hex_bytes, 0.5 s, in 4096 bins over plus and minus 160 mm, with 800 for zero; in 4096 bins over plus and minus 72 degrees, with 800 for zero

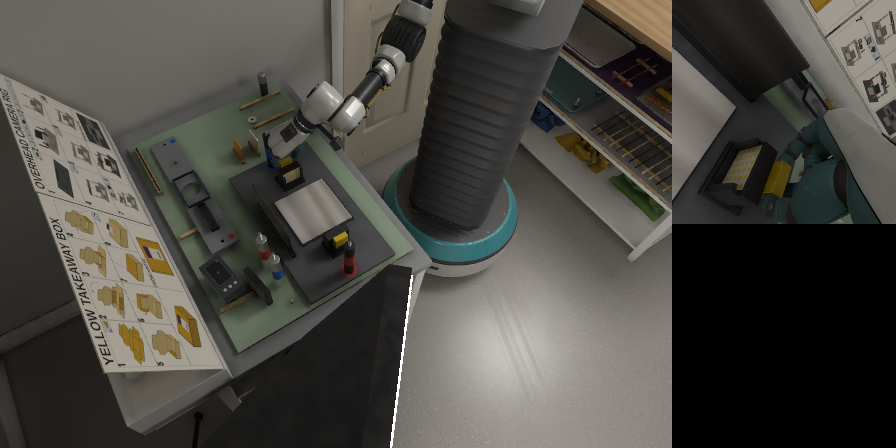R -143 1051 845, -13 97 22, -85 0 -52, 18, tips 15 24 124, 15 68 125, 7 45 62, -10 42 56, -22 42 51. Base. Camera 1948, -1 85 53, 100 1 0

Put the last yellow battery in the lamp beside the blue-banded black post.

81C7FA877800800800FA1800800800800800800800800800800800800800800800800800800
